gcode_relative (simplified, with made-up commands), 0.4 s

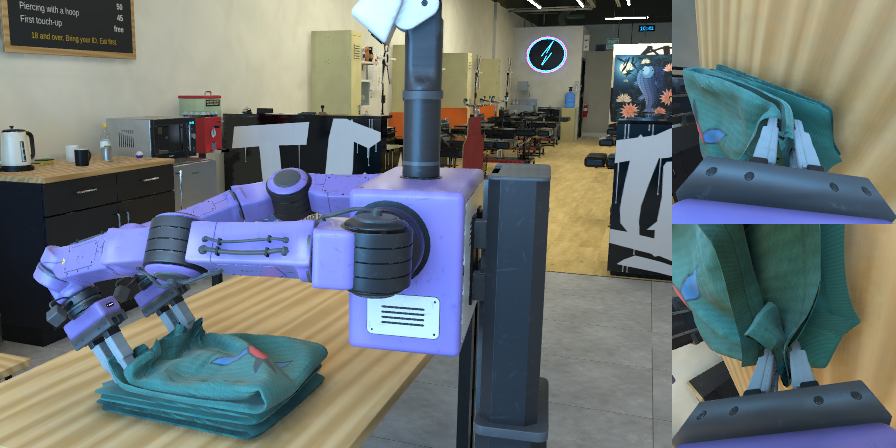R 520 -72 864, -58 5 -81, 81 -7 -59, 21. L 538 131 864, -58 5 -81, 81 -7 -59, 20. Base. Camera -145 1198 1346, 27 -95 -18, -96 -27 0

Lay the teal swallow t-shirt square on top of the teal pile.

T1 G91 G1 X8.5 Y-0.5 Z3.2 A0.0 B-3.2 C-0.2 S20.6
T2 G91 G1 X9.6 Y0.4 Z2.9 A-0.6 B-3.0 C0.0 S20.3
